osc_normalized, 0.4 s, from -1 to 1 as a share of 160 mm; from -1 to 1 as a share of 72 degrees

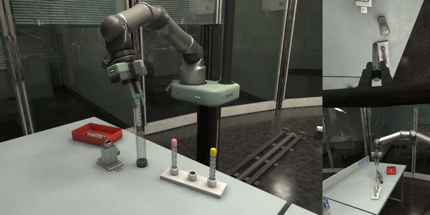R 680 306 232, -6 34 -94, -99 -17 0, 16. Camera 1100 844 425, -66 -69 -29, -72 70 -3

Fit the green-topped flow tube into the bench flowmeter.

[0.211, -0.528, -0.118, -0.003, 0.000, 0.044, 0.81]
